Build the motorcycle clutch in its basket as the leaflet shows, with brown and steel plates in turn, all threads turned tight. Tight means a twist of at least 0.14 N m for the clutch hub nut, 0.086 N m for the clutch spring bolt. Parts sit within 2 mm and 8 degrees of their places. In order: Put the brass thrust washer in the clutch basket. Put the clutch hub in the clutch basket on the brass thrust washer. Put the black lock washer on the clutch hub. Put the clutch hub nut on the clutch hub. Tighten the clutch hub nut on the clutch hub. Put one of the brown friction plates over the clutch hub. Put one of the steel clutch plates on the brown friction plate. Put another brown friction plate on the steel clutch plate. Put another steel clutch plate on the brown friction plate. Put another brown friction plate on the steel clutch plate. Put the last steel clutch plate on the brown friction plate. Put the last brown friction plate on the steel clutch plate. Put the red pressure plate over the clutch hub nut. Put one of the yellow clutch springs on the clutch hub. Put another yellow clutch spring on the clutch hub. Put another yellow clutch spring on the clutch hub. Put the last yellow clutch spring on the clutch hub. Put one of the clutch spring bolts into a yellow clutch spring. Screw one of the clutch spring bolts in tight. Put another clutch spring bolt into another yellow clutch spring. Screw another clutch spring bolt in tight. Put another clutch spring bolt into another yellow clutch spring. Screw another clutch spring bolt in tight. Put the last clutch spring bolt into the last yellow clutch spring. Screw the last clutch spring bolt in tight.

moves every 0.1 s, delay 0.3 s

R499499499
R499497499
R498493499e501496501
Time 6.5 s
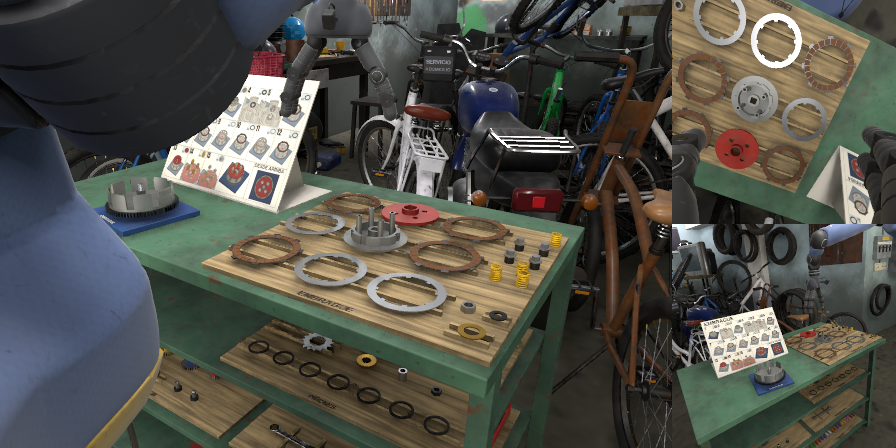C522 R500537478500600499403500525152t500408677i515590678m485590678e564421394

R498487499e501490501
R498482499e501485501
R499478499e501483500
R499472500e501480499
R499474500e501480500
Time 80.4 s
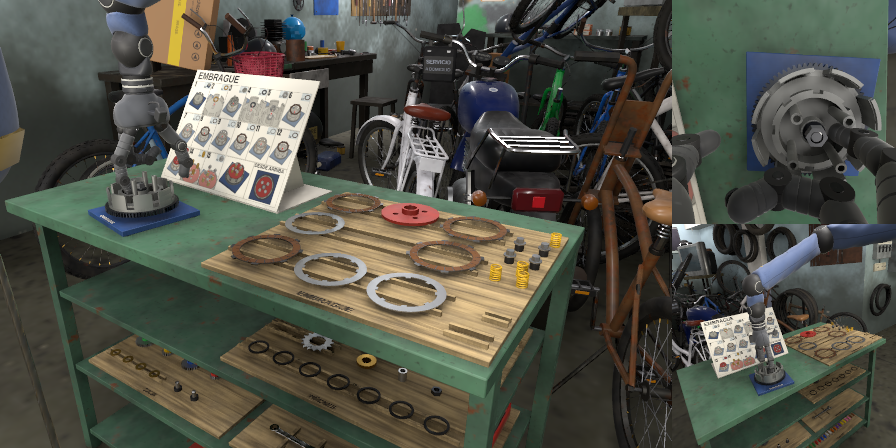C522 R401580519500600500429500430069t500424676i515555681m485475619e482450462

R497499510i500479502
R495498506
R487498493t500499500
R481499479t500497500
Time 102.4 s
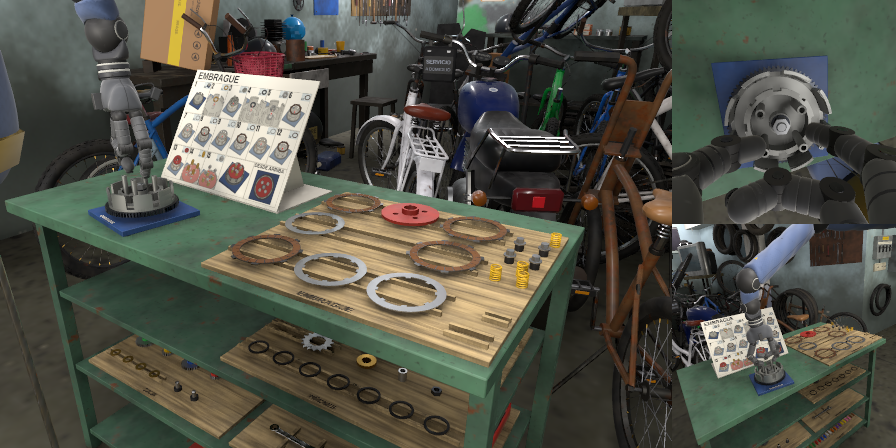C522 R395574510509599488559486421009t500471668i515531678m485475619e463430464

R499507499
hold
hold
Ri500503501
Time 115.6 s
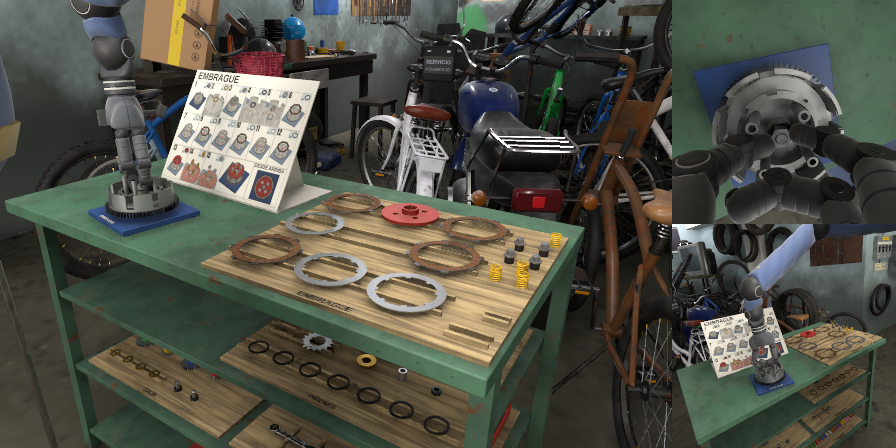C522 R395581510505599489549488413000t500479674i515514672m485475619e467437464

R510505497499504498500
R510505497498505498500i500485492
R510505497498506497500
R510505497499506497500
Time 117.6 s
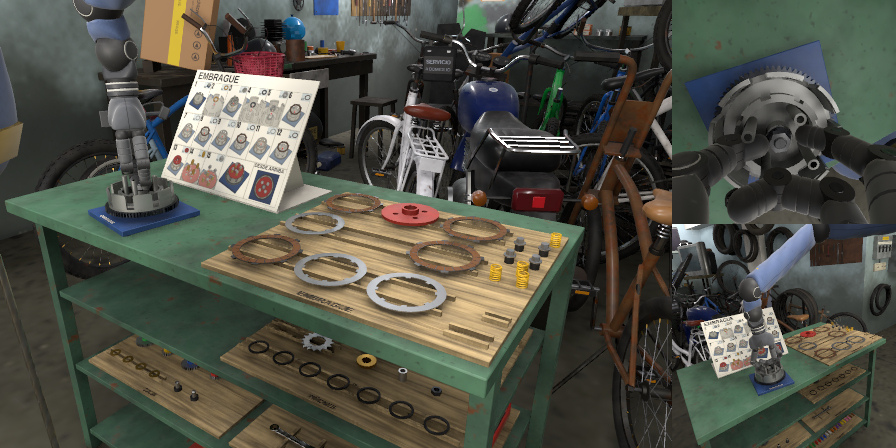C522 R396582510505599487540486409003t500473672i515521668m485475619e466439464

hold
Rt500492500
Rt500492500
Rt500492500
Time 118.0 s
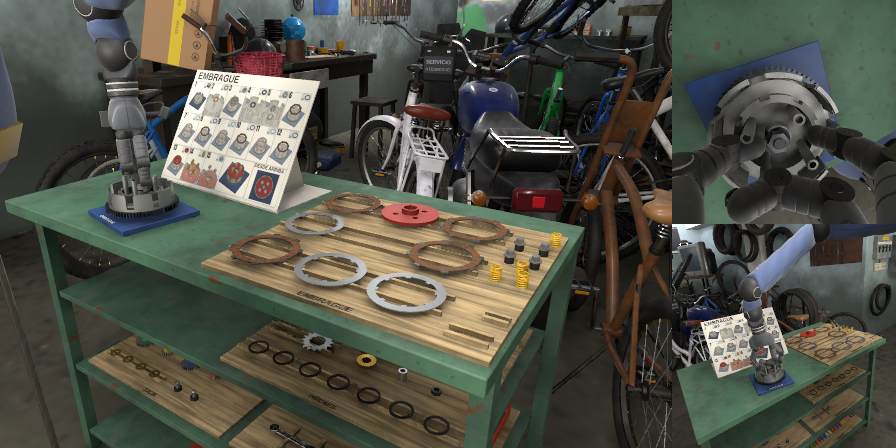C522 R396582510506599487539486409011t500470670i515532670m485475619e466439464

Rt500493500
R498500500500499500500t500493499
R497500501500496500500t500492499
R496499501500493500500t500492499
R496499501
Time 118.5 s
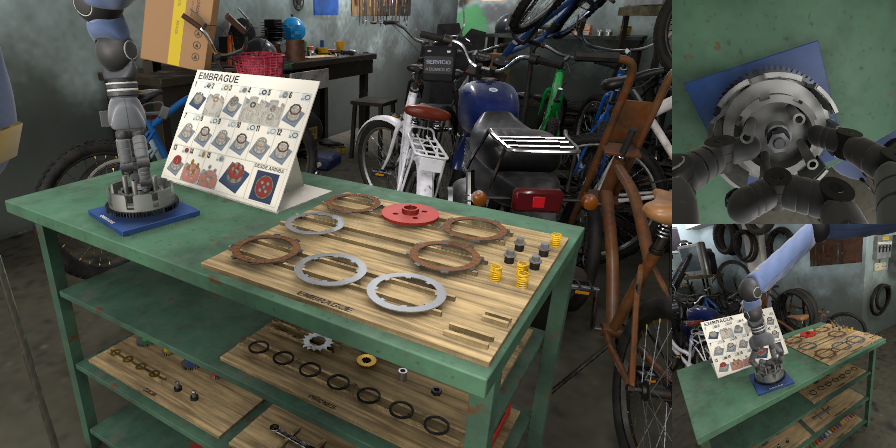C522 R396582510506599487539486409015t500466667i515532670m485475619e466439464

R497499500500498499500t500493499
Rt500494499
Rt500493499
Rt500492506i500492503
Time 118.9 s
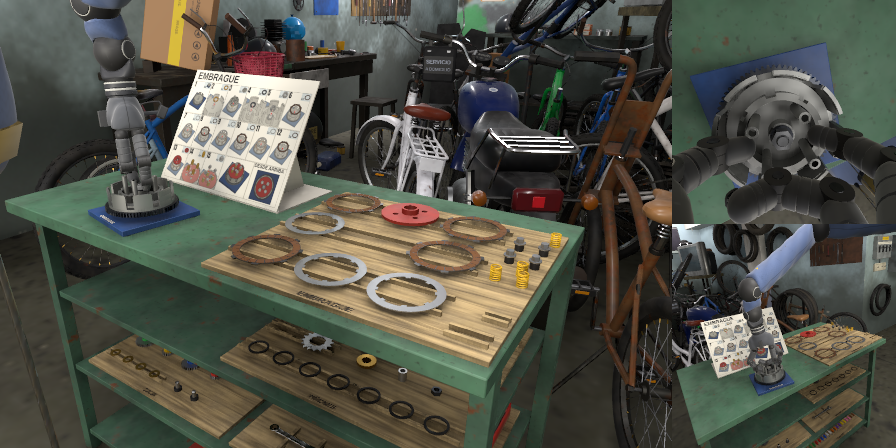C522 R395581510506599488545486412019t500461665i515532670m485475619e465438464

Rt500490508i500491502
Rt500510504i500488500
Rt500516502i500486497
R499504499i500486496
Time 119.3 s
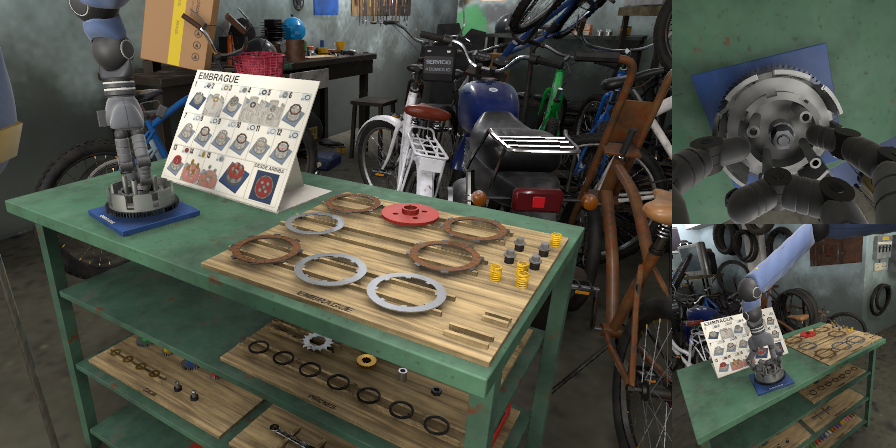C522 R395581510507599488545486412022t500457665i515529672m485475619e464438464

Rt500510501i500487497
Rt500505500i500487496
Rt500505500i500486496
hold
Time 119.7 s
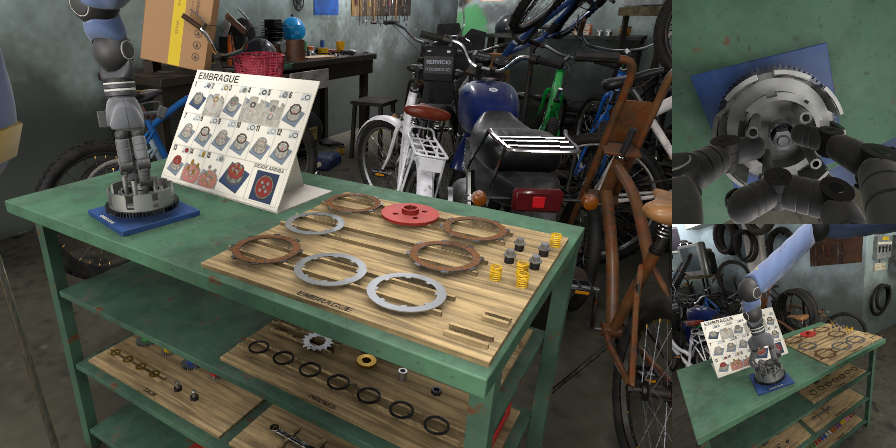C522 R395582510507599488545486412001t500472668i515515670m485475619e464438464

hold
Rt500505500i500489495
Rt500508500
Rt500509499
Rt500510499
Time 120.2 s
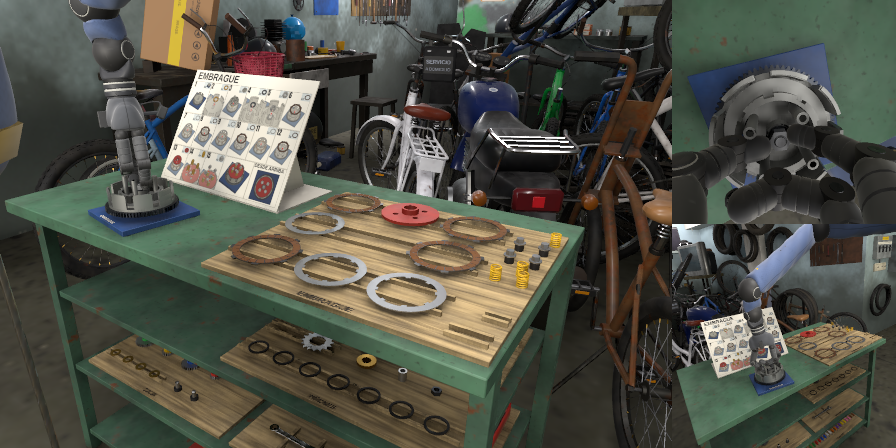C522 R396582510507599488545486412000t500476669i515512670m485475619e464438464

R500501497t500511498
R503502494t500512498i500487494e504499500
R504502494i499487494
R505503496499500500500t500514496i499488495
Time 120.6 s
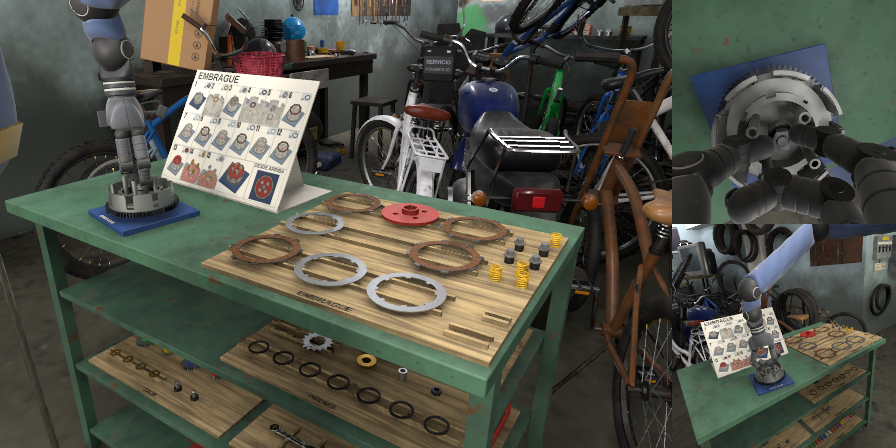C522 R395581510507599488545486412000t500479671i515514671m485475619e464438464

R505503497499502500500i499489495
R506503497499504499500i499490495
Ri499490495
Ri500489495
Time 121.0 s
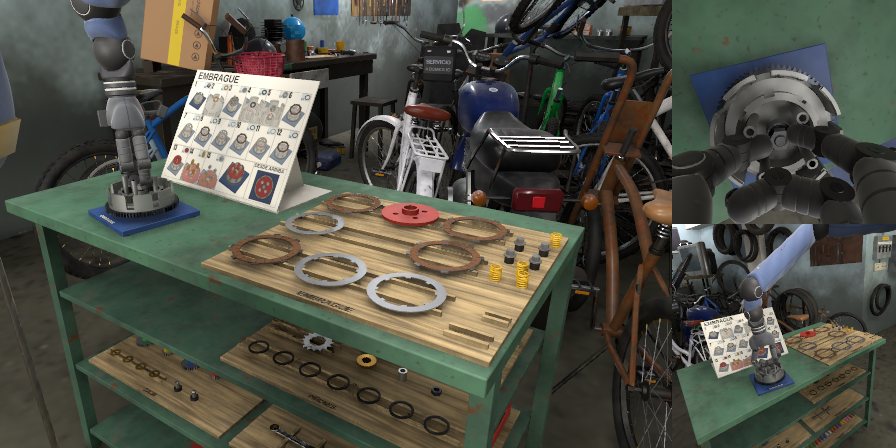C522 R396581510506599489546487412000t500478673i515512670m485475619e466437464

R506503497499503499500
R506503497499504499500
R506503497499505499500
R506503497499505498500
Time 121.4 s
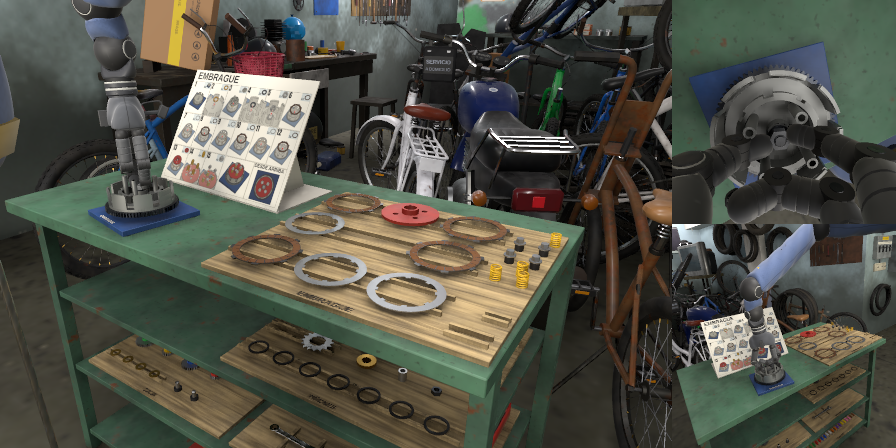C522 R396581510505599489544488411000t500477673i515512670m485475619e467437464

hold
R505503497
R502502499499500499500
R499501500
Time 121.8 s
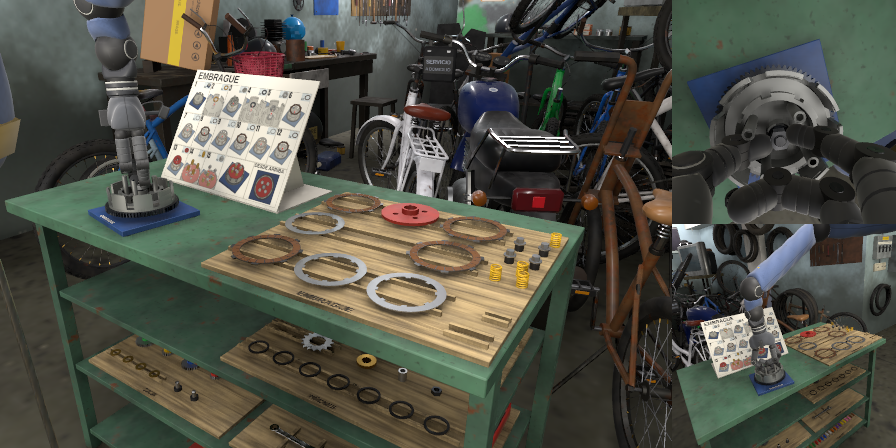C522 R396581510504599489539488409000t500477673i515511670m485475619e468438464

R498501500499500499500
Rt500513496
Rt500512496i500487494
hold
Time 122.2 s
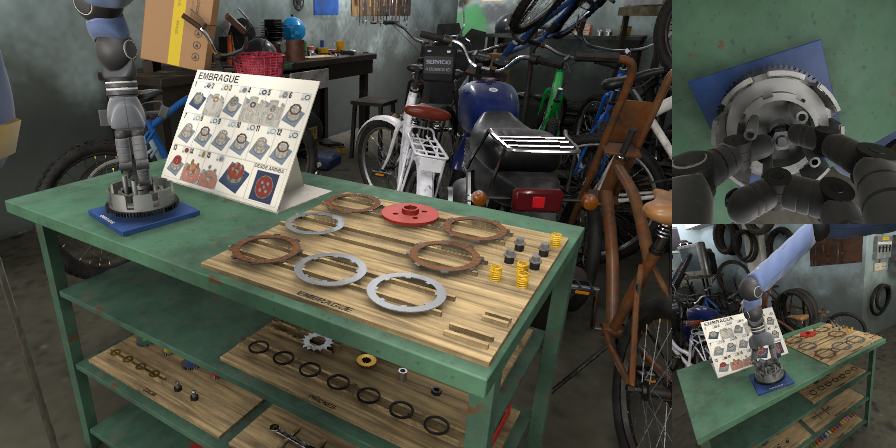C522 R395581510505599488540487409000t500479673i515513671m485475619e467438464

Rt500490500i500504498
Rt500487500i500511501
Rt500489499i500517505
Rt500489498i500518505
Rt500489498i500512504
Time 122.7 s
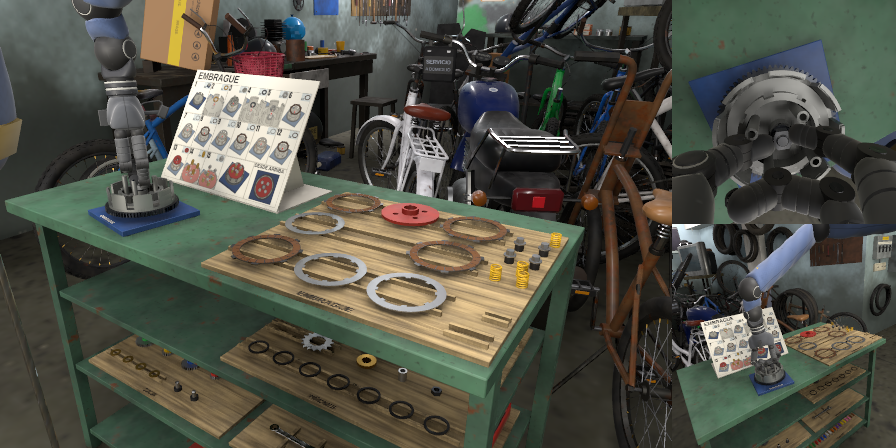C522 R395581510505599488540487409000t500479673i515514671m485475619e466438464

Rt500489498i500504501
Rt500490497
Rt500493497
Rt500498498
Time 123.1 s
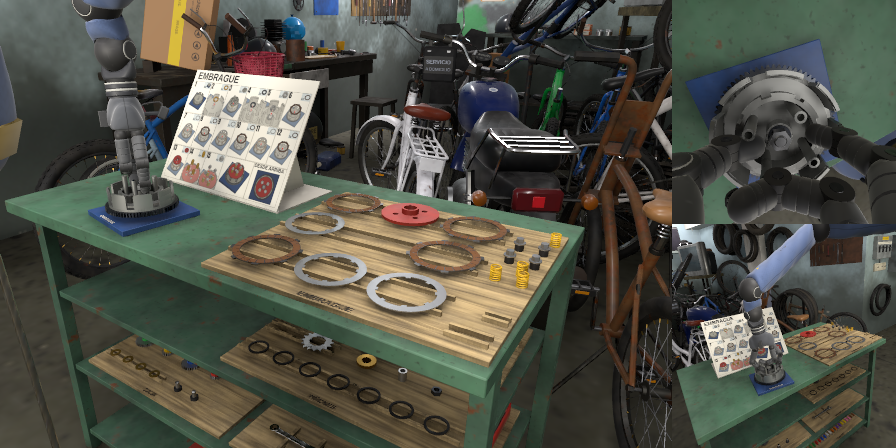C522 R396582510505599488539487409011t500469669i515531675m485475619e466439464

Rt500505501i500501502
Rt500505501
hold
Ri500502501
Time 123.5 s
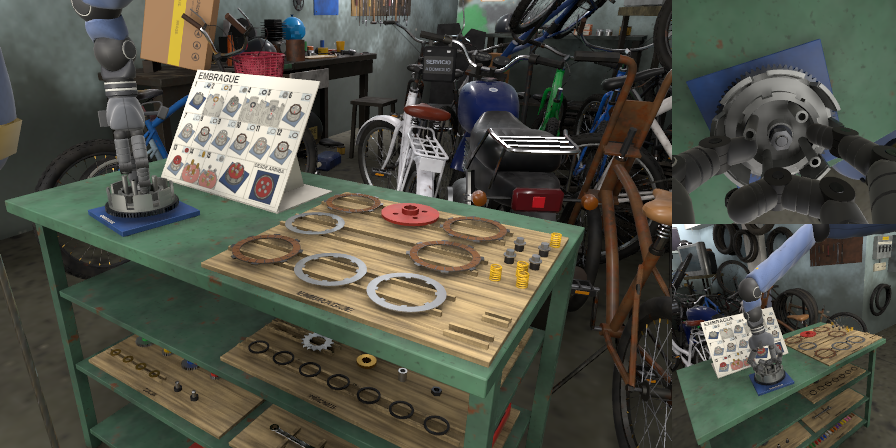C522 R395582510505599488539486409018t500463665i515531675m485475619e465439464

R499499499t500501500i500503500
R499494499500500500500i500504499
R499488499i500504498
R500481500i500502499
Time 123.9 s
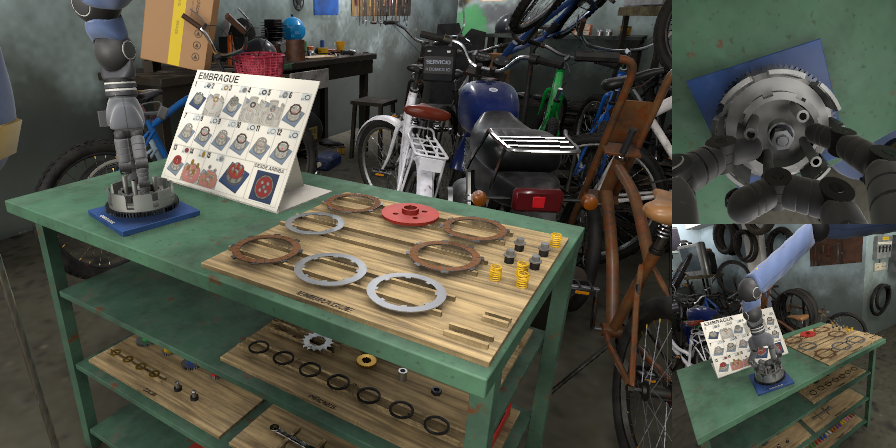C522 R395582510506599487539486409012t500468666i515530676m485475619e465439464

R500478499i500499502
R499480499i500497503
R498484499
R498491500
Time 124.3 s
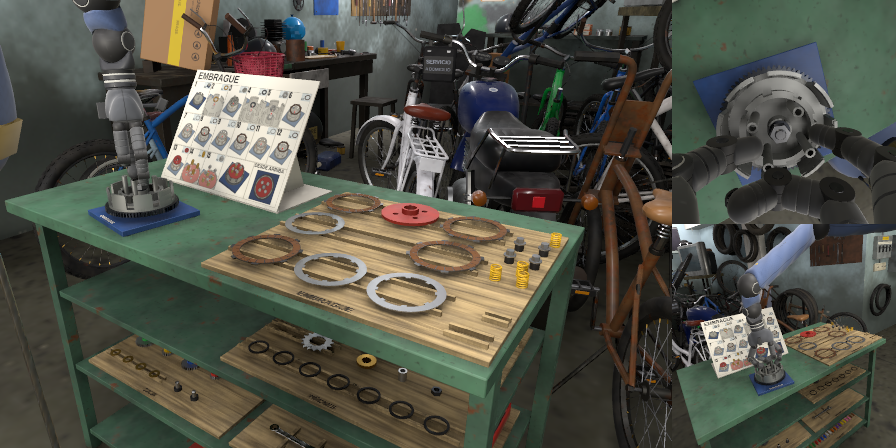C522 R395576510506599487539486409013t500468666i515534674m485475619e466436464

Ri500499501
R499499499
hold
hold
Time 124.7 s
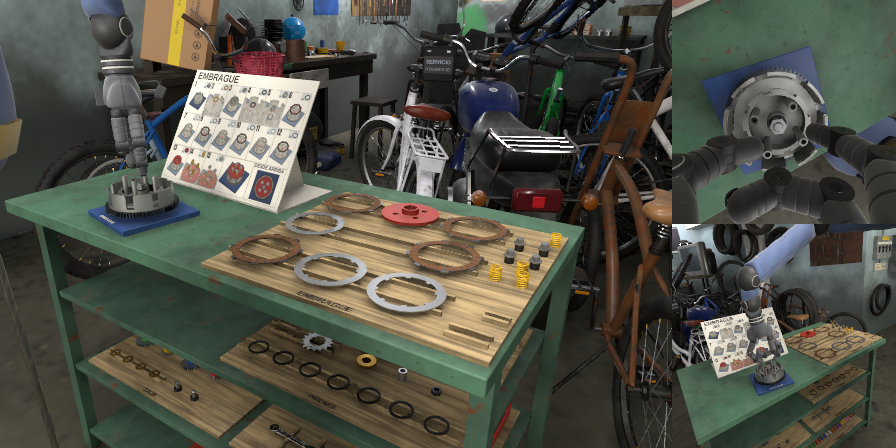C522 R395571510505599487539486409012t500469666i515531677m485475619e467432464

hold
Rt500472506i500517501
Rt500475507i500520502
Rt500478506i500520502
Rt500484504i500520500
Rt500484503i500518498
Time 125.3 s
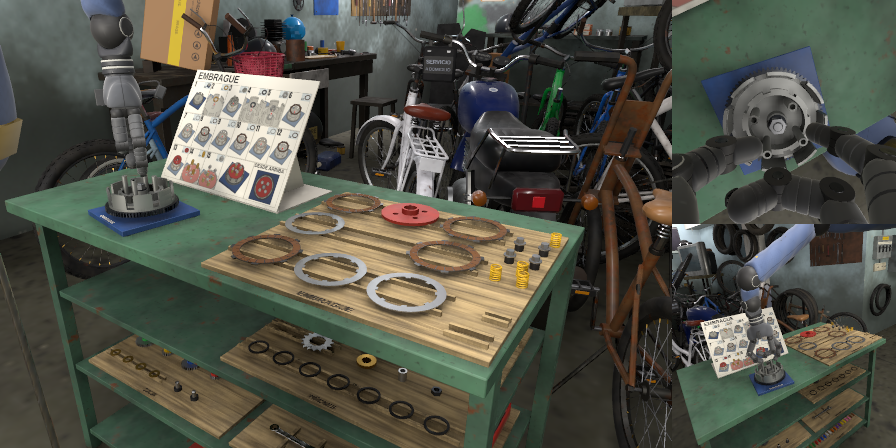C522 R395571510506599487539486409019t500463668i515534678m485475619e467432464

Rt500484502i500515498
Rt500488501
hold
hold
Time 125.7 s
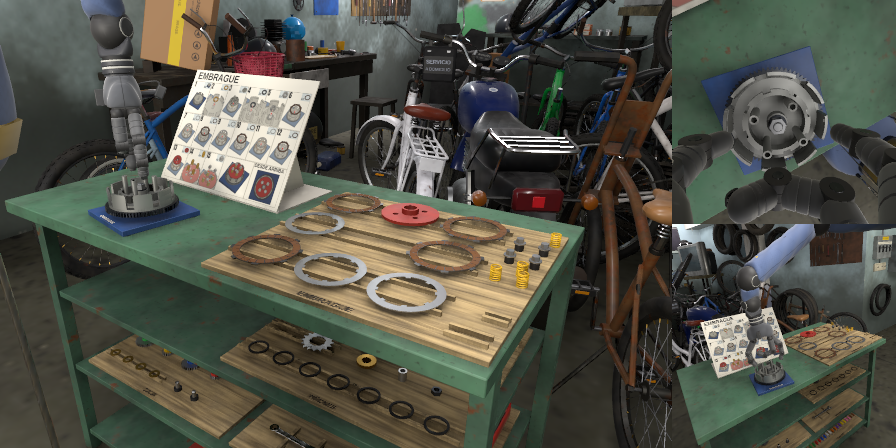C522 R395571510506599487539486409061t500434676i515560680m485475619e467432464

Rt500499500
R499499500500503500500
R502499503503517499500
R504499506505531498500t500501500
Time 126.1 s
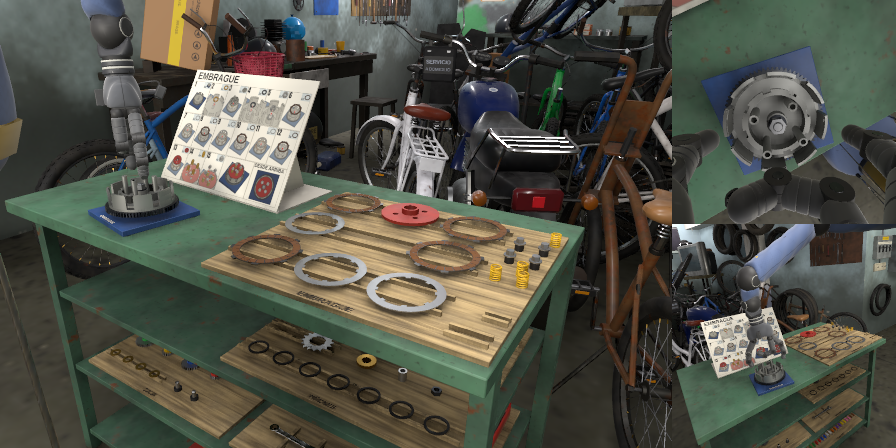C522 R395571510506599487539486409077t500422676i515568678m485475619e467432464

R506500507506539498500e518515498
R506500508506541498500
R505499508506541499500
R505499508505541500500
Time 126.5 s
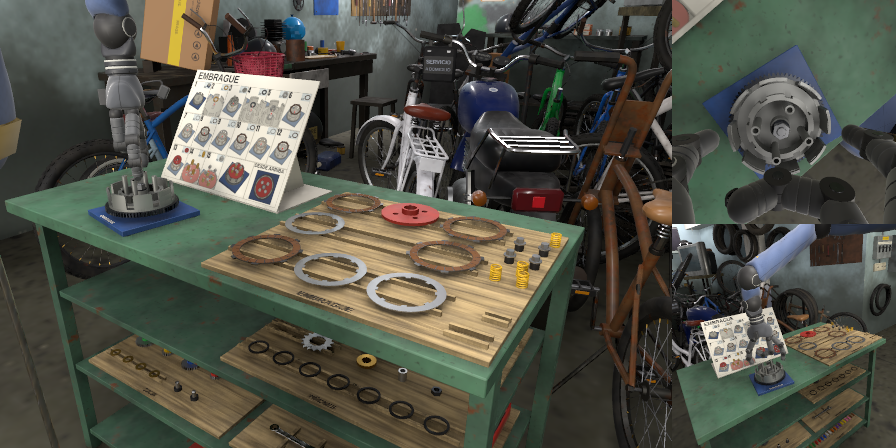C522 R397571512504599490510490401077t500422676i515569678m485475619e471435463

R505500507505541501500t500501500
R505500507505539501500
R503499504503525501500
hold
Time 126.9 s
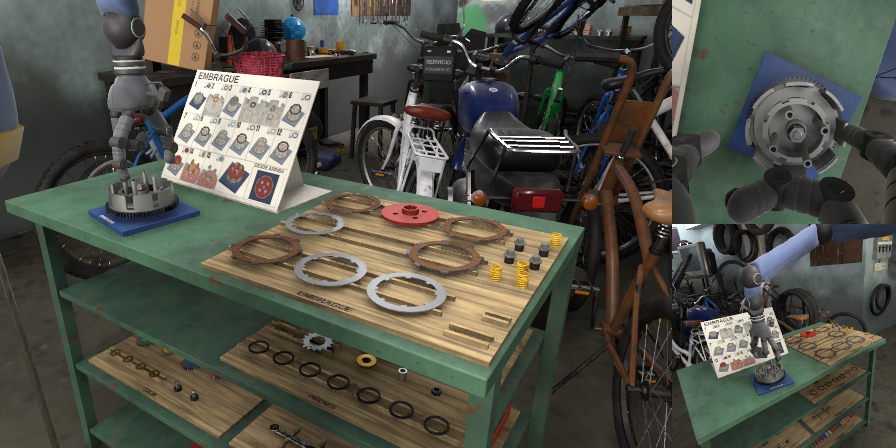C522 R399571516501600496452497412077t500423676i515569678m485475619e479441462

hold
hold
R498509500e494505503
R498518501
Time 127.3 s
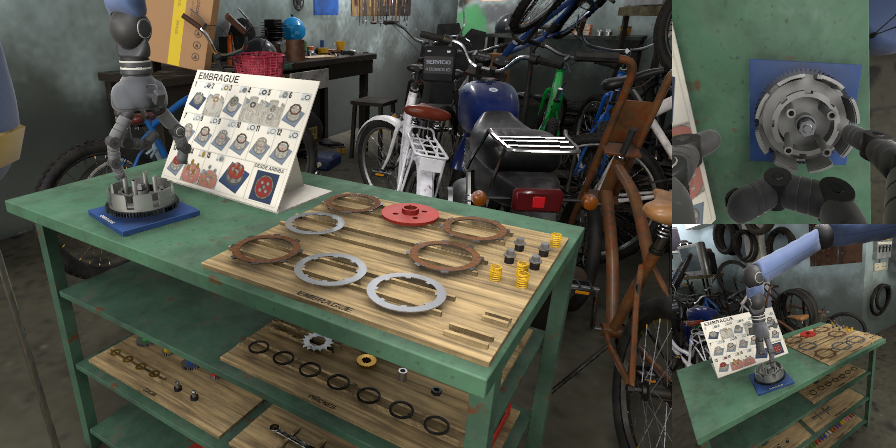C522 R401572518500600500428500430076t500423676i515569678m485475619e484446461

R498520500
R499515500
R500508499
hold
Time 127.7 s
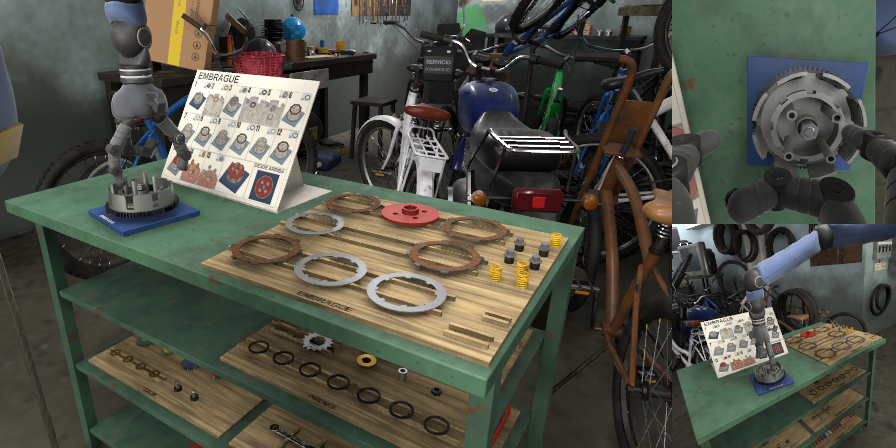C522 R400577518500600500429500430076t500423676i515569678m485475619e483448461

R499499499
hold
Ri500499500
Ri500499499
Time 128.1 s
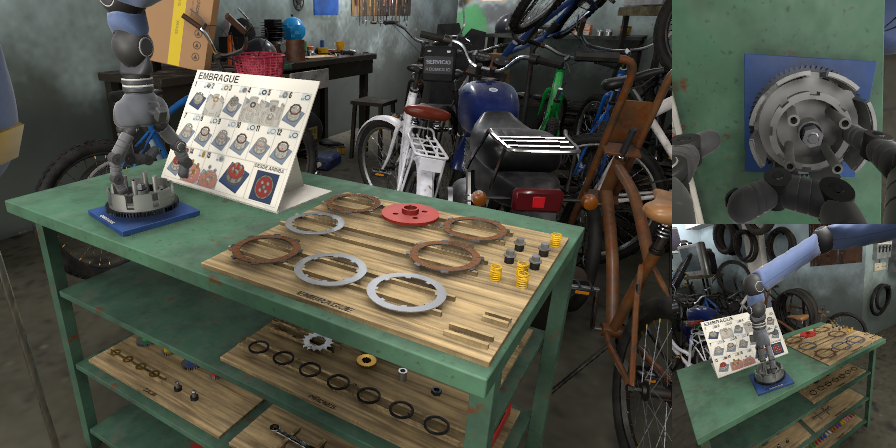C522 R400580518500600500429500430076t500423676i515569678m485475619e482450461

hold
Rt500501499
R507500506
R518499518i500500501
R520499522t500501500i500496502
R509500515i500494503
R499499508i500485503
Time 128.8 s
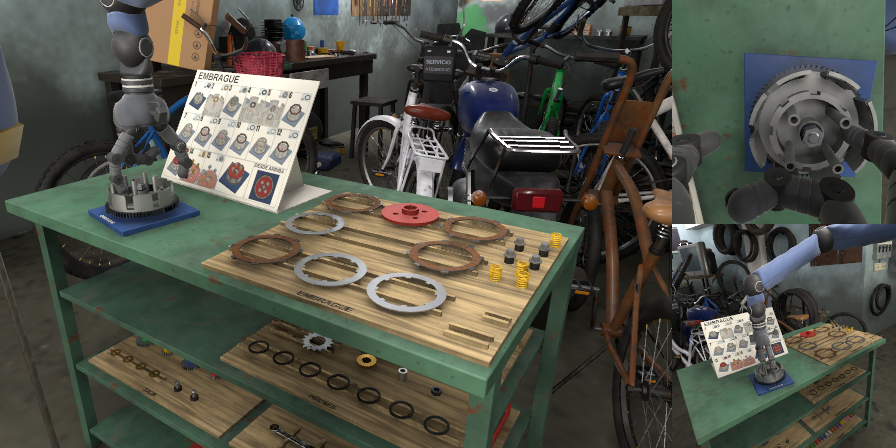C522 R401580519500600500429500430076t500424676i515571677m485475619e482451461

R495499507i500479504
R489499498i500479503
R481498484t500499500
R482498477t500496500i500484502
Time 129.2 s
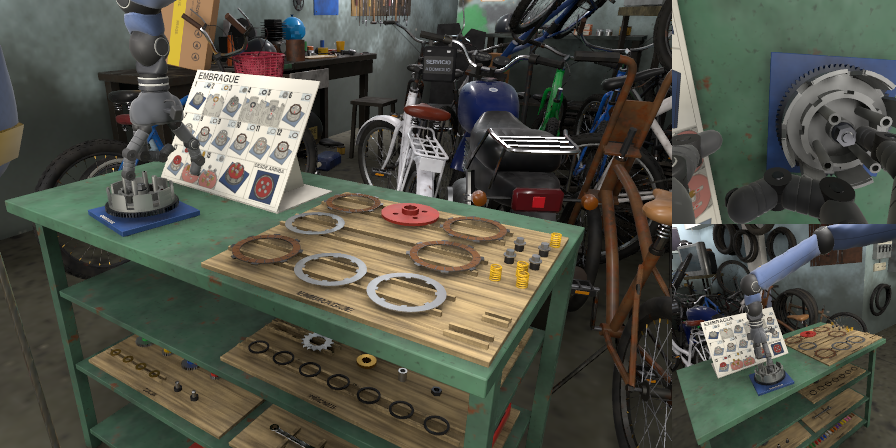C522 R405580525499600499429499430080t500425676i515581676m485475619e482451461

R493499481i500492501e501500501
R508499496
R520498514
R520499520
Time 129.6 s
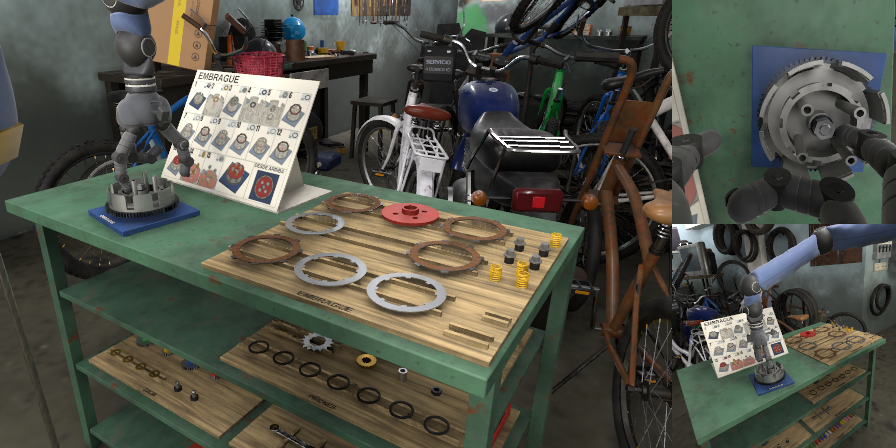C522 R400580520500600500429500430072t500424676i515562679m485475619e481451462

R509499516
R499498511t500501500
R495497509
R490498500501501499500t500502500
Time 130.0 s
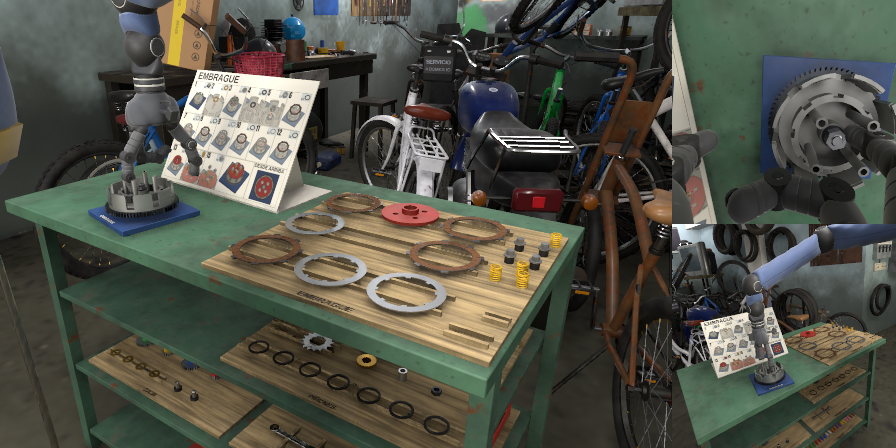C522 R405580523499600499429499430081t500421676i515574678m485475619e483451461

R482499485
R481499479i500483502
R488498486t500501500i500490501
R495498495
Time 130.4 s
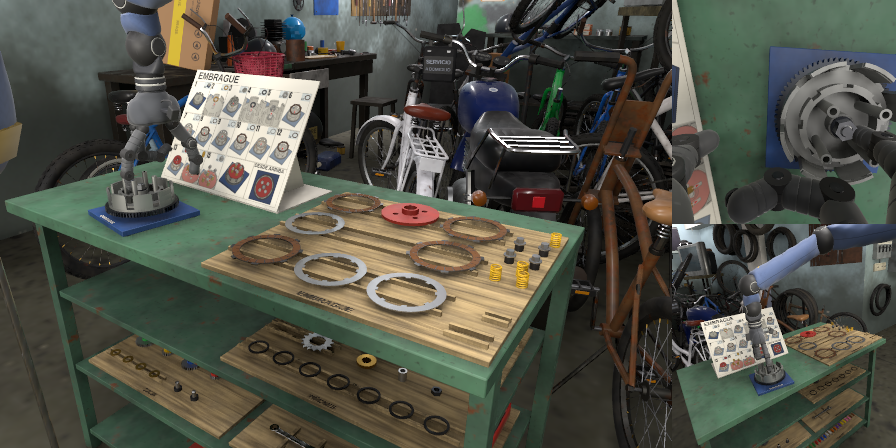C522 R403580525500600500429500430080t500422676i515575678m485475619e481451462

Rt500501500
hold
hold
R499493499
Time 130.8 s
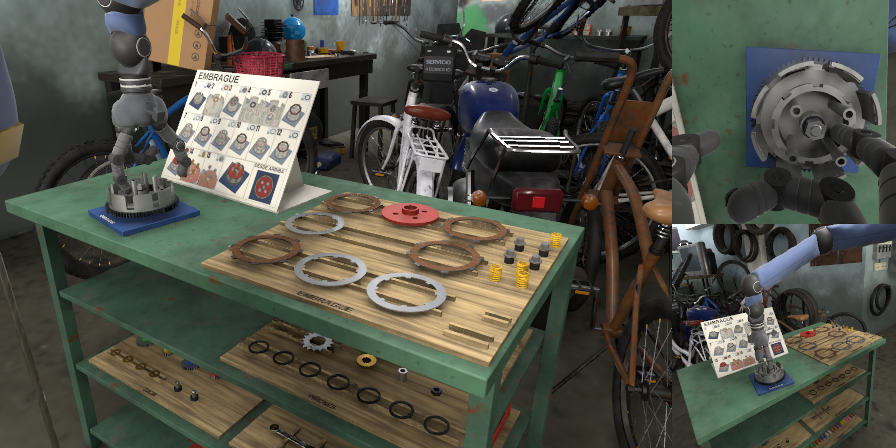C522 R399580520500600500429500430070t500424676i515557680m485475619e480451462

R499487499
R499481499t500501500e500489501
R498479499e499487501
R498480499e500489501
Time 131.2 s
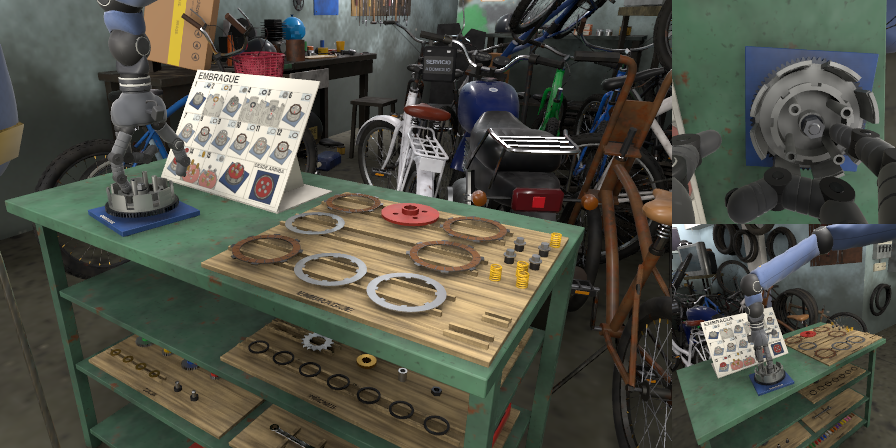C522 R399579520500600500429500430069t500424676i515556680m485475619e480451462

R499484500e500492501
R500491499
hold
hold
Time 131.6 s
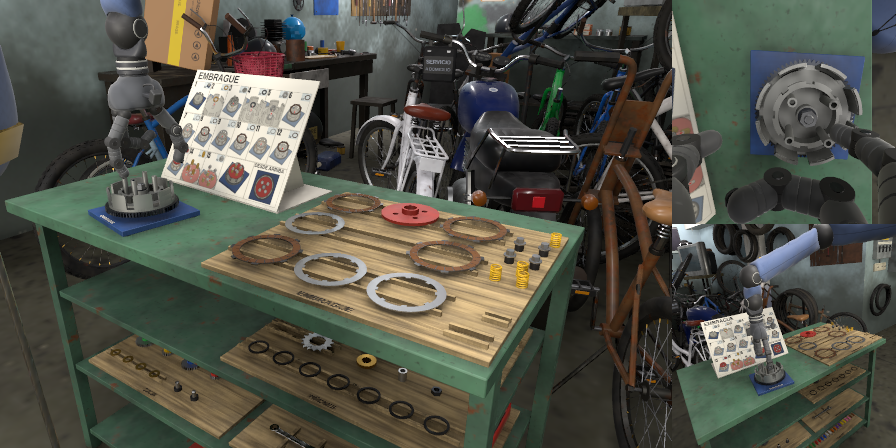C522 R399571520500600500429500430068t500425676i515556680m485475619e481445462

hold
R507497492t500505501i500507498m500515529
R517497484500501500500t500498501i500516498m500585560
R528498475500503500500t500496501i500520499m500590554
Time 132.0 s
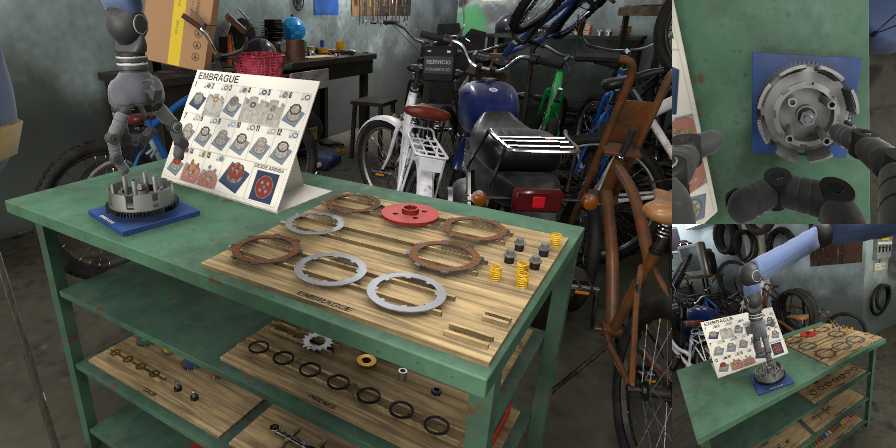C522 R399570520500600500429500430068t500425676i515556680m485475619e481444462

R535501469499505500500i500515499m500575526
R543503463499506500500m500538500
R548505459499506501500m500520498
R550506457499506501500t500499499
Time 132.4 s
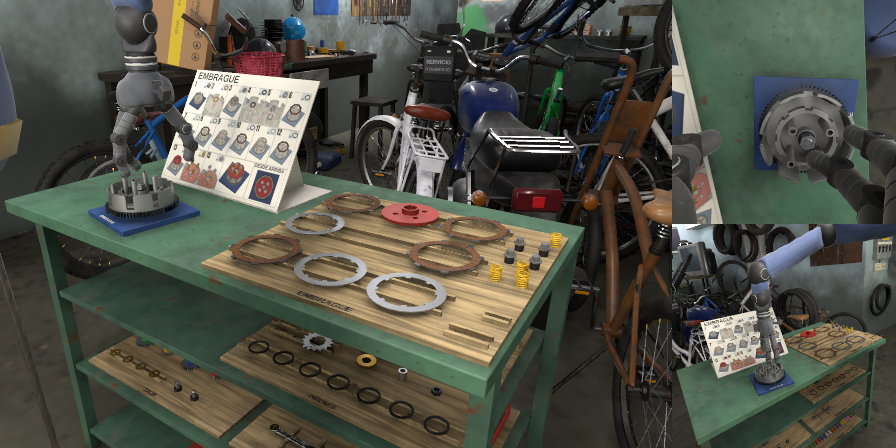C522 R407569512500600500427501432115t500423677i515573679m485549680e490443459

R550507456499507500500
R549507457499507500500e551499471
R550507457499507500500
R550506457499506500500
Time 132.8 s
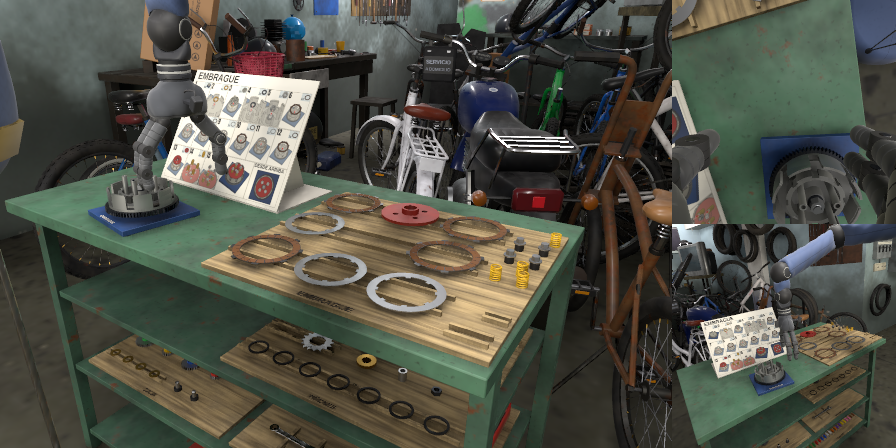C522 R428572496499600500421499439132t500422677i515577678m485576679e514445449

R549509457499506500500e549506462
R545511462499506500500e541507464
R539512467499506500500e536508466
R531514473e526509473
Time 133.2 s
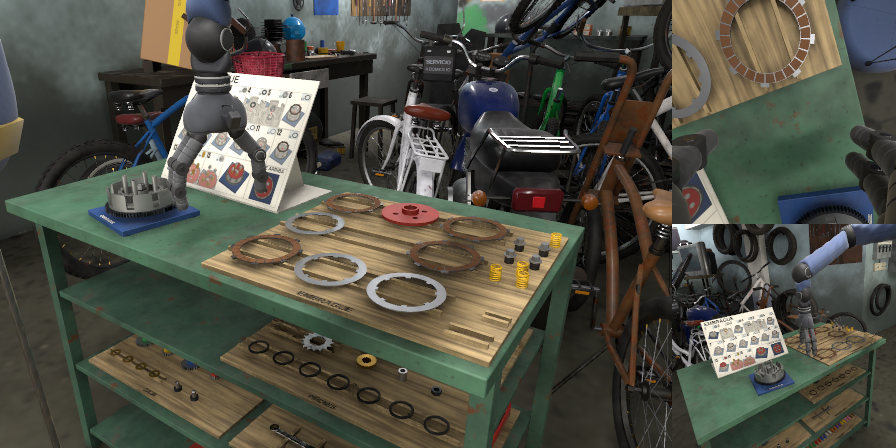C522 R449575477499600500415499447134t500421677i515577678m485577678e536446435

R523516479499502499500
R513514488
R506513493
R502507497
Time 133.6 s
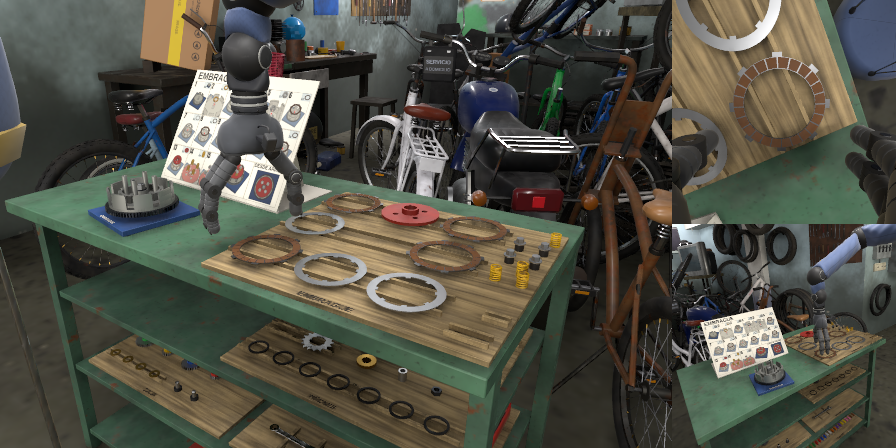C522 R465581465499600500412499453134t500421677i515577678m485577678e551449421

hold
hold
hold
R498507497
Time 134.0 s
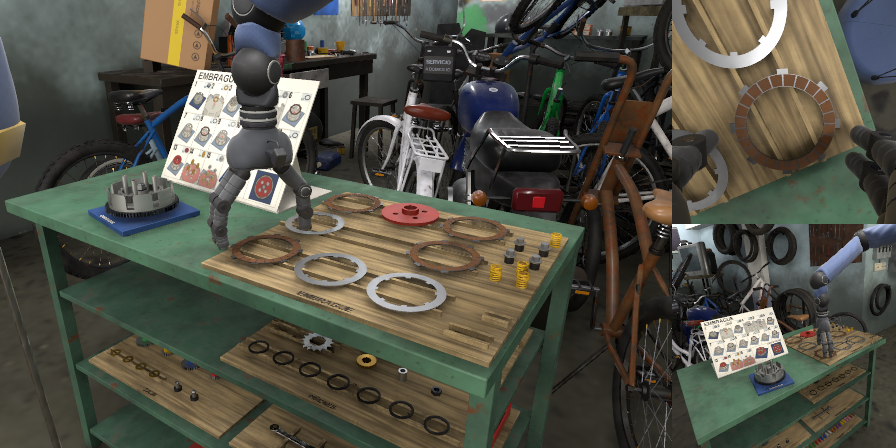C522 R468586462499600499412499453134t500421677i515577678m485577678e554452418

R498516495500499500500
R498518496
R499513499
R499506500
hold
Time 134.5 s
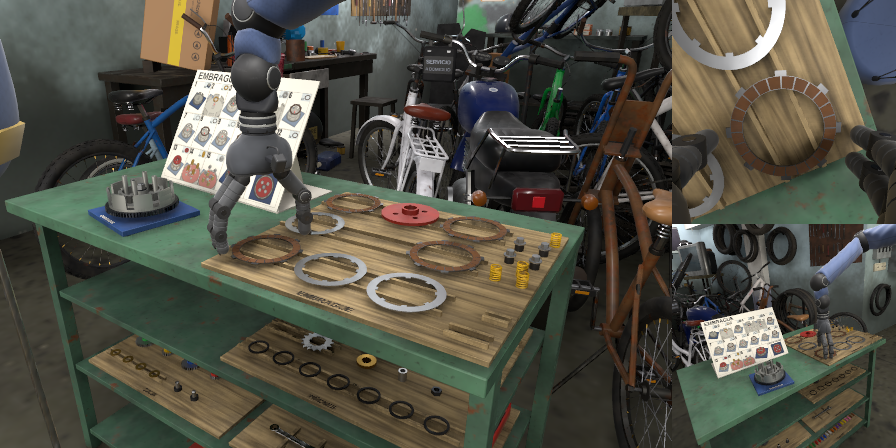C522 R468589461499600499412499453134t500421677i515577678m485577678e554454418

hold
Rt500505501i500493501
hold
Ri500492502
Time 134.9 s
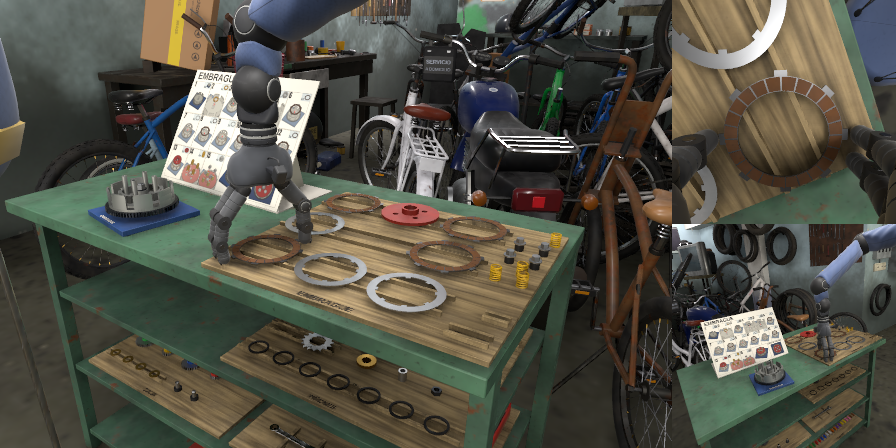C522 R468592461499600499412499452134t500421677i515577678m485578678e553456418

R498501498i500492501
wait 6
R499500499
R499496499
R499490499e503492498
R499482499
R498476499t500504501i500494501
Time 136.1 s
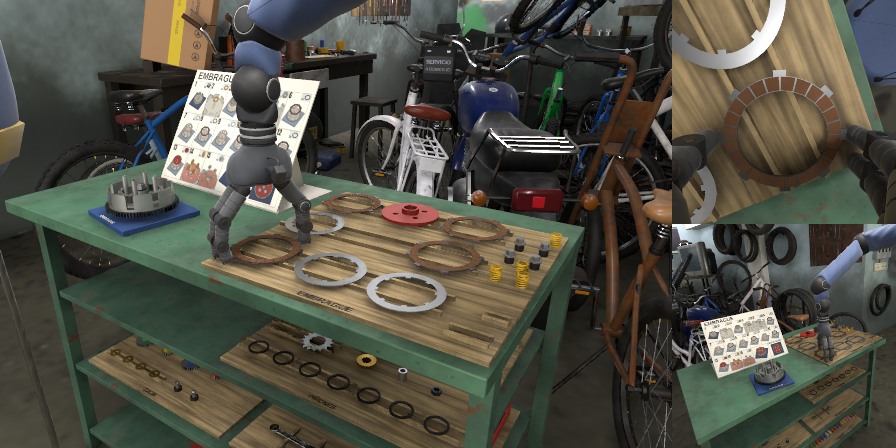C522 R468592461499600499412499452131t500422677i515572678m485578678e553456418

R498477499
R499481500i500493501
R499489500
Rt500505501
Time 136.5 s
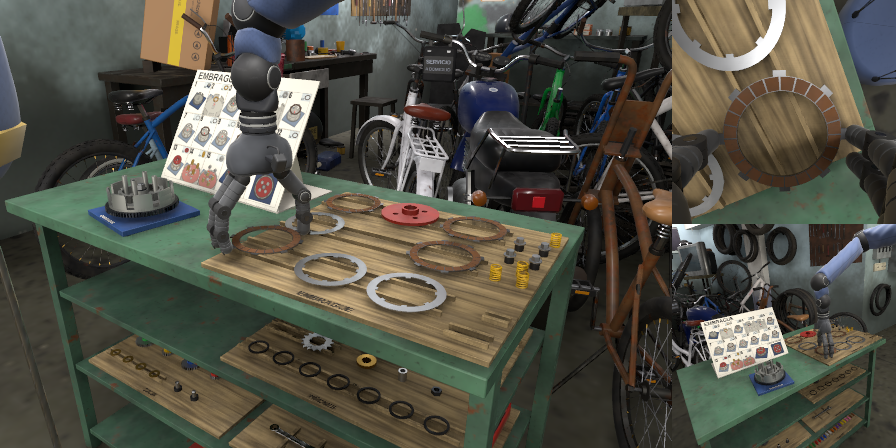C522 R468586461499600499412499453129t500423677i515572678m485578678e554452418

hold
hold
R494490503
R486482508500499500500
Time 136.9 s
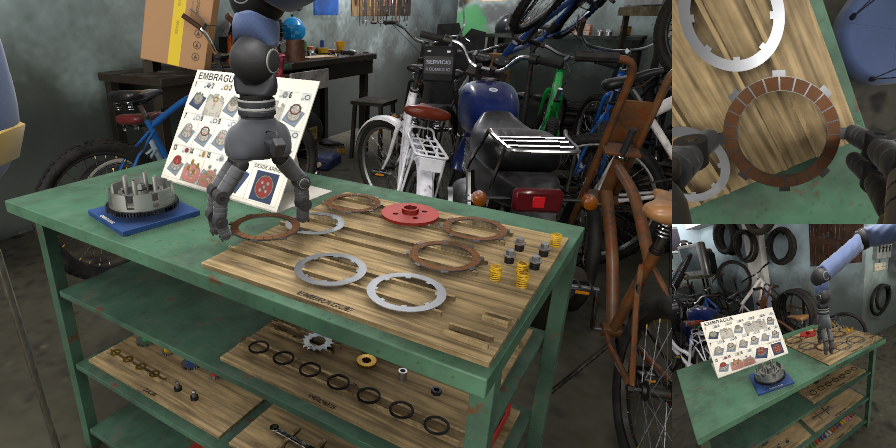C522 R468582461499600499412499452129t500423677i515571678m485578678e555449417

R474479516500498500500e482489520
R464483524500497499500e472490530
R454486531500496499500e462494537
R448490535500496499500e455497540
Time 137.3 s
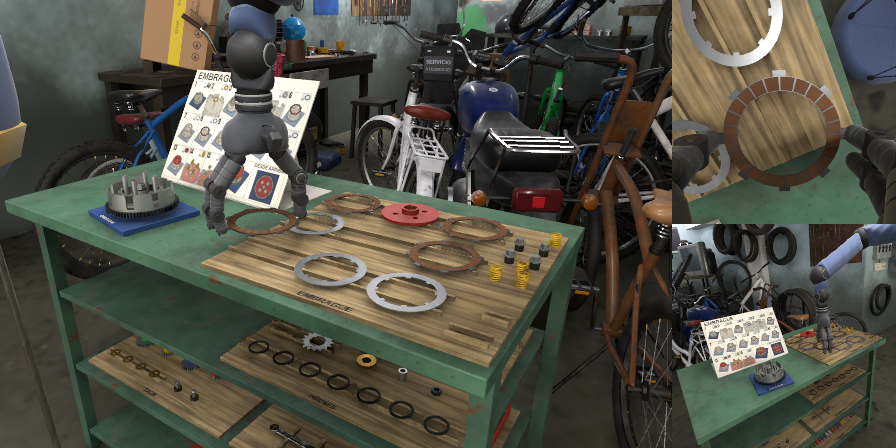C522 R465578463499600499412499452129t500423677i515571678m485578678e553448419

R446492537500496499500e452500539
R445494537500496499500e448500538
R445496536500496499500e447503535
R444494538501496500500
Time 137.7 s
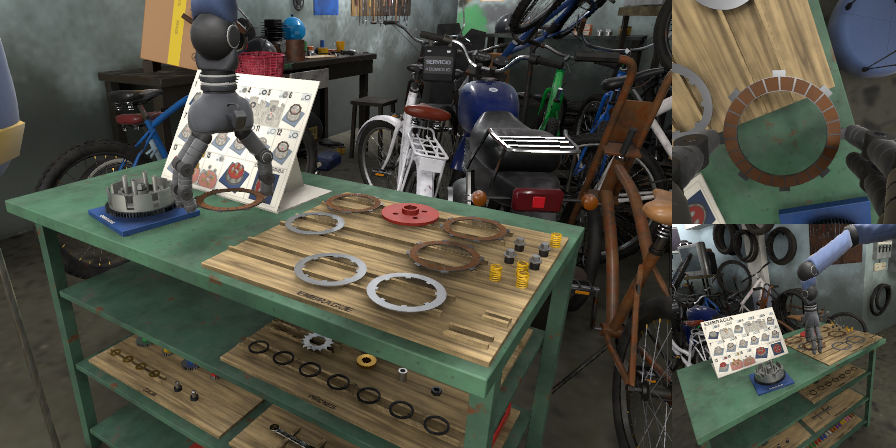C522 R448573475500600499415499448129t500423677i515571678m485578678e537444434

R445497536501496500500e446503528
R447496536501495500500
R451497533501496499500
R456499529501497499500e449494519
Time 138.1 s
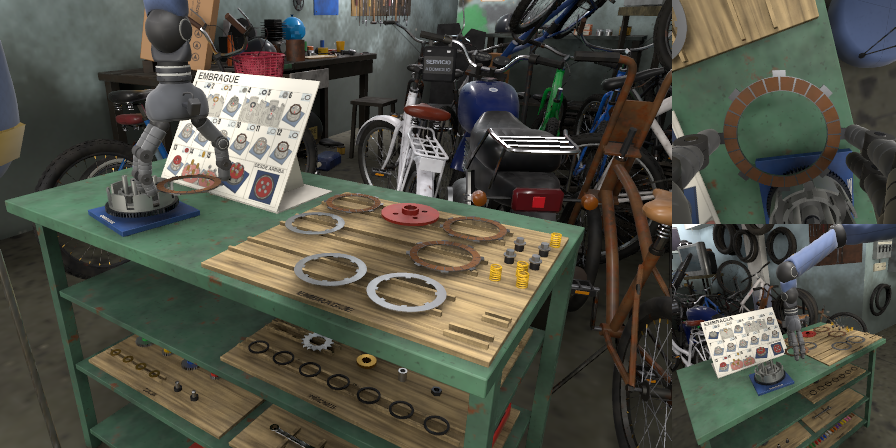C522 R425571491501600498418500443129t500423677i515571678m485578678e514445449

R463499524501498500500e454485514
R471499520e462490510
R480501513501499500500
R486500510
